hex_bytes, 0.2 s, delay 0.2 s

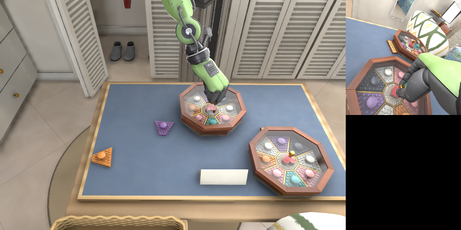R 128 528 523, 2 100 1, 68 0 -74, 1, tips 17 35 124, 17 56 126, 7 45 63, -10 43 56. Base. Camera 604, 1 75 66, 100 -1 0

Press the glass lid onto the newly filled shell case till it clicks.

80E80F7AF81680881DFFF800800800800800800800800800800800800800800800
